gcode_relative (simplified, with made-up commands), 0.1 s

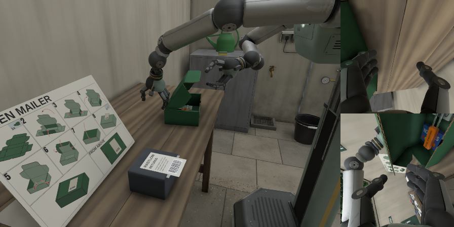R 476 22 203, 78 57 -26, -33 1 -94, 45, tips 0 -32 145, 23 30 147, 0 31 146, -23 30 147. L 740 32 71, 20 -30 -93, 98 1 21, 90, tips 0 55 145, 23 -53 146, 0 -53 146, -23 -53 147. Base. Camera 441 958 460, 21 -88 -43, -97 -22 -1

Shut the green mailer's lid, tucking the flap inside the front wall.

T1 G91 G1 X2.3 Y-0.8 Z5.2 A-0.2 B2.9 C0.4 S45.2
T2 G91 G1 X-0.3 Y0.0 Z-0.6 A0.1 B0.0 C0.3 S90.3
